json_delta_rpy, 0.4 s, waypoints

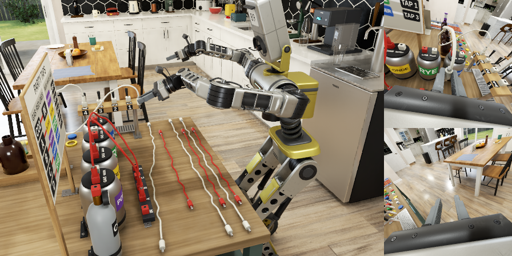R 457 -574 1092, 79 -50 -37, -54 -84 -1, 30. L 616 -3 1063, 91 0 -42, -1 -100 0, 16. Base. Camera 543 1226 1535, -10 -89 -45, -99 12 -2

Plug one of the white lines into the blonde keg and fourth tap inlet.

{"right": {"position": {"x": 1.2, "y": 1.0, "z": 0.0}, "rotation": {"roll": 0.1, "pitch": 0.1, "yaw": 0.2}}, "left": {"position": {"x": 0.2, "y": 1.4, "z": -0.3}, "rotation": {"roll": -0.3, "pitch": 0.3, "yaw": 0.4}, "grip": 0.00}, "base": {"forward": 0.0, "left": 0.0, "turn_left": -3.9}}
